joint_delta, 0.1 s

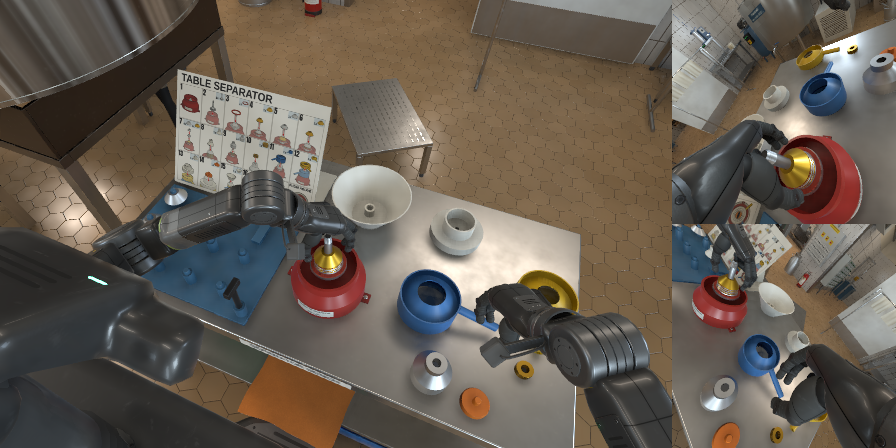R joints 105 89 -96 124 89 -57 6, 398 -329 194, 1 0 -100, 86 50 1, 26, tips 15 26 124, 24 67 125, 7 67 125, -10 41 66, -21 40 59. L joints 58 21 -52 109 47 -85 21, 470 -4 138, 1 1 -100, -71 70 0, 69, tips 15 -5 125, 24 -89 126, 6 -89 125, -10 -40 66, -21 -39 59. Torso joints 256. Base. Camera 62 -188 810, 56 23 -79, 39 -92 1

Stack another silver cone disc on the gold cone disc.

R500500500500500500500501t500500500i501501500m500500500r500500499l500500499 L543488522502534456509501t500500500i500500500m500500500r500500500l500500500 B500500500
